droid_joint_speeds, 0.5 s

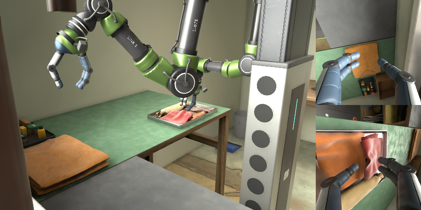R joints 6 -4 94 0 -89 -98, 428 -168 72, -2 65 -76, -2 76 65, 45, tips 0 -31 145, 12 30 147, -12 30 147. L joints 58 3 135 -14 -92 -168, 272 586 355, 3 13 -99, 23 96 14, 40, tips 0 29 145, 12 -28 147, -12 -28 147. Torso joints 725. Base. Camera -462 975 534, 66 -68 -30, -72 -69 -1

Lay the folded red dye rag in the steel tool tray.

[-0.12, -0.07, 0.39, -0.36, -0.27, 0.06, 0.53, 0.000, -0.010, 0.000, 0.000, 0.010, 0.000, 0.000, 0.012, 0.000, 0.00, 0.00, 0.00, 0.00, 0.00, 0.00, 0.68, 0.000, 0.000, 0.000, 0.000, 0.000, 0.000, 0.000, 0.000, 0.000, 0.000, 0.000, 0.000, 0.000]
